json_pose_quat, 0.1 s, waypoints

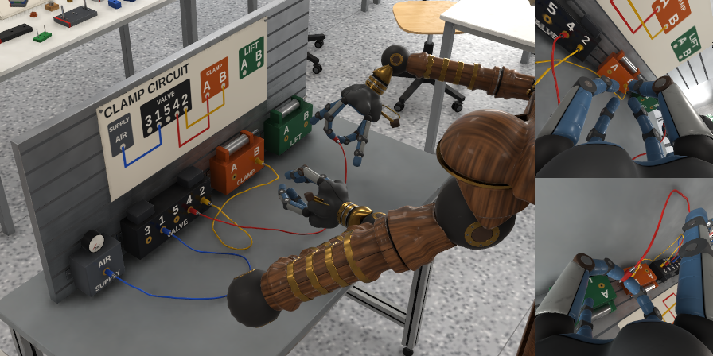R 703 -292 115, 28 60 -75, 35 67 66, 7, tips 0 -13 162, 128 0 171, 0 14 162, -116 0 177. L 645 -22 147, 99 -14 -10, 10 4 99, 31, tips 0 25 179, 25 0 179, 0 -25 179, -25 0 179. Base. Camera -217 1160 1286, 50 -62 -61, -78 -63 0
{"right": {"position": [0.703, -0.292, 0.115], "rotation": [0.070, 0.217, 0.910, 0.346], "gripper": 0.007, "thumb": [0.000, -0.013, 0.162], "index": [0.128, 0.000, 0.171], "middle": [0.000, 0.014, 0.162], "ring": [-0.116, 0.000, 0.177]}, "left": {"position": [0.645, -0.022, 0.147], "rotation": [0.521, 0.545, 0.500, 0.425], "gripper": 0.031, "thumb": [0.000, 0.025, 0.179], "index": [0.025, 0.000, 0.179], "middle": [0.000, -0.025, 0.179], "ring": [-0.025, 0.000, 0.179]}, "base": [0.000, 0.000, 0.000]}

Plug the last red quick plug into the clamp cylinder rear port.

{"right": {"position": [0.695, -0.266, 0.121], "rotation": [0.065, 0.152, 0.871, 0.463], "gripper": 0.000, "thumb": [0.000, -0.009, 0.159], "index": [0.128, 0.000, 0.172], "middle": [0.000, 0.007, 0.157], "ring": [-0.115, 0.000, 0.177]}, "left": {"position": [0.646, -0.070, 0.147], "rotation": [0.581, 0.529, 0.528, 0.322], "gripper": 0.030, "middle": [0.000, -0.026, 0.179]}}
